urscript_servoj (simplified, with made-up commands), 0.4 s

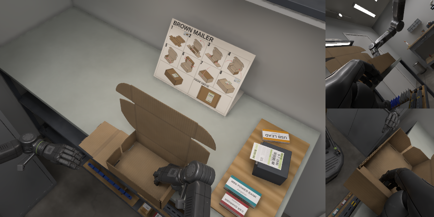R joints 60 37 -62 74 96 -79 -74, 490 -179 870, 3 -5 -100, -19 98 -6, 84, tips 15 -3 124, 21 96 125, 4 97 125, -13 97 122, -27 94 107. L joints -10 40 -11 92 136 -63 -114, 328 184 823, 31 -73 -60, -10 61 -79, 44, tips 15 -17 124, 21 -76 125, 4 -76 125, -13 -76 122, -28 -79 109. Torso joints 330. Base. Camera 184 -390 1832, 48 38 -79, 64 -77 1
right: servoj([1.0399, 0.6506, -1.0803, 1.2932, 1.6812, -1.3751, -1.2914])
right: rq_move(31)
right: set_thumb([0.015, -0.003, 0.124])
right: set_index([0.021, 0.096, 0.125])
right: set_middle([0.004, 0.097, 0.125])
right: set_ring([-0.013, 0.097, 0.122])
right: set_little([-0.027, 0.094, 0.107])
left: servoj([-0.1697, 0.7018, -0.1901, 1.6040, 2.3686, -1.0977, -1.9982])
left: rq_move(138)
left: set_thumb([0.015, -0.017, 0.124])
left: set_index([0.021, -0.076, 0.125])
left: set_middle([0.004, -0.076, 0.125])
left: set_ring([-0.013, -0.076, 0.122])
left: set_little([-0.028, -0.079, 0.109])
set_torso([0.330])
set_base([0.000, 0.000, 0.0000])

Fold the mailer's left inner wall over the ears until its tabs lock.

right: servoj([1.0244, 0.6385, -1.0892, 1.2704, 1.6681, -1.3617, -1.3080])
right: rq_move(32)
right: set_thumb([0.015, -0.002, 0.125])
right: set_index([0.021, 0.097, 0.125])
right: set_middle([0.004, 0.096, 0.126])
right: set_little([-0.028, 0.097, 0.106])
left: servoj([0.0875, 0.5447, -0.2744, 1.1383, 2.4100, -1.3552, -2.0533])
left: rq_move(137)
left: set_middle([0.004, -0.076, 0.126])
left: set_ring([-0.013, -0.077, 0.122])
left: set_little([-0.028, -0.078, 0.109])
set_base([0.000, 0.000, 0.0001])
